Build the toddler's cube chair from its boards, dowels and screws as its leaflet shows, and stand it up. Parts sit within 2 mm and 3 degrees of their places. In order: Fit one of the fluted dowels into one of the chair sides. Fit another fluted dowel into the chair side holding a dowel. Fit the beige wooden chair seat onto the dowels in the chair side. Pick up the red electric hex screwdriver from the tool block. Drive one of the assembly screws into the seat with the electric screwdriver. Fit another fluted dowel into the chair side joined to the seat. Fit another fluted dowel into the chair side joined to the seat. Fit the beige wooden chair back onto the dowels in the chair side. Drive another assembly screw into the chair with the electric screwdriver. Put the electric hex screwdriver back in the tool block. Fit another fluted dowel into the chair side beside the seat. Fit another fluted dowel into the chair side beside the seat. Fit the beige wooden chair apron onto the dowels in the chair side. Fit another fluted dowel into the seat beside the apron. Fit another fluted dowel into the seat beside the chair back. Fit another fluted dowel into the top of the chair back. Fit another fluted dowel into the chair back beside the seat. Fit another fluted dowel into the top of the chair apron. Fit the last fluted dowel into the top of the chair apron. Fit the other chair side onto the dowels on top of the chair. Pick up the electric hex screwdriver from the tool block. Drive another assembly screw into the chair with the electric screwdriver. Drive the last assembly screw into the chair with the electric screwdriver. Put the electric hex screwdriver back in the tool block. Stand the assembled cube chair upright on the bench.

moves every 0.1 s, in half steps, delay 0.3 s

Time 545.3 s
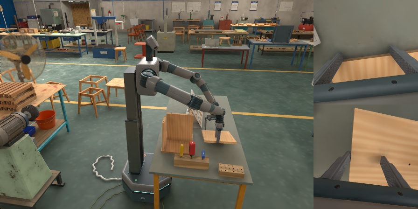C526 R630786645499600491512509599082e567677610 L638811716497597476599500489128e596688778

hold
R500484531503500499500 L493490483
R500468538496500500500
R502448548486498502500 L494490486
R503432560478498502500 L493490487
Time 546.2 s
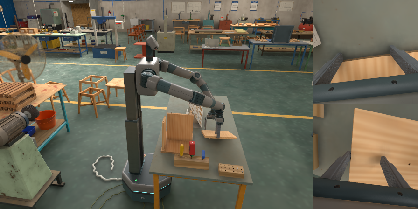C526 R631778649498598479511522597082e573671617 L638811716497597476599500489128e596688779

R507418607474500502500 L496490491481500502500
R507424612478500502500 L494488490469502504500
R506432614483498502500 L495488488460502504500
R506442611486498502500 L494488486454502506500
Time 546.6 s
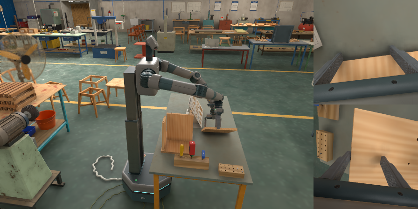C526 R632763659496591458511542590082e580663634 L638811718497597476599500489128e596687780

R507454607488498501500 L495488484454500506500
R506464602488498501500 L495488484455500504500
R506474593490498502500 L498490483460500504500
R505482586493498501500 L498492487464500504500
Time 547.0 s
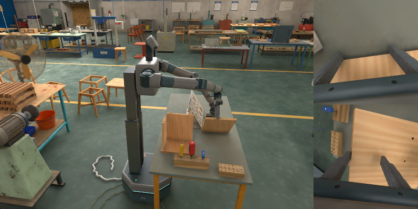C526 R634749675494583444510556582082e584659656 L638810719495591460599500489128e593693790

R504486579502498501500 L498492490470500502500
R504490574510498498500 L496494491472500501500
R503490572520498497500 L496498495481500502500
R503490572529498497500 L496500498
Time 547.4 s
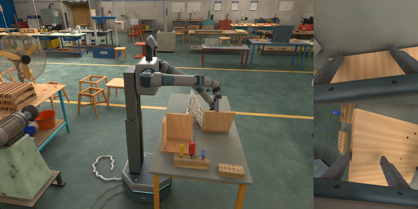C526 R635742690493576435509565575081e583661678 L638809718493580440599501489128e587704797

R504490574538500497500 L497498501
R504490574545500496500 L497498505
R503490572546500494500 L498498512
R503494564545500496500 L500498518
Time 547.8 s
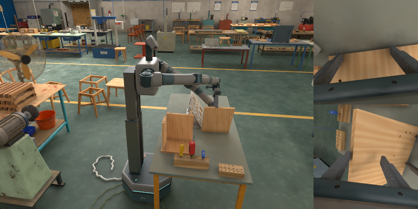C526 R637738702494578438509562578081e581660687 L638809718492571431599500488128e583710798

R502496557540500496500 L502498522
R501500550536500496500 L502496519
R499502540530500498500 L501498516
R500504531526500498500 L499498511
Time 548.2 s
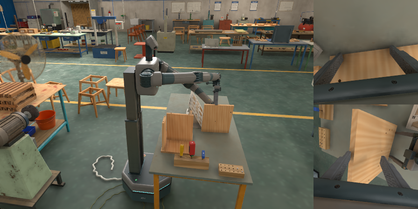C526 R638734713496590456510544589081e582654683 L638809720492571430599500489128e583710799

R497508519519500498500 L499498506
hold
R496512503509500500500
hold
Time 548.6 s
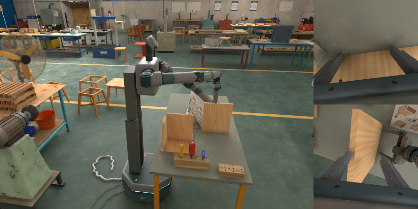C526 R639732721497596471511529595080e583652679 L639809723492571430599500489128e583710801

hold
R496512500
hold
hold
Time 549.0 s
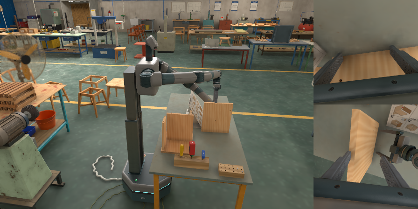C526 R639732722498596474511526596080e583652677 L639809723492571430599500489128e583710801

L497498496
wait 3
R495512504
R496512507
R496506512
R497500510
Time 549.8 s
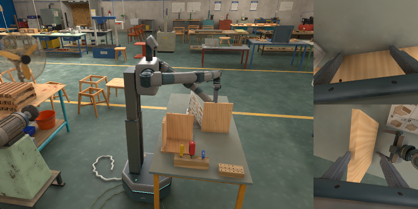C526 R639732722498597474511526596080e583652677 L639809723492571430599500489128e583710801

R496492500
R493488487
R492490471
R494500463504500500500
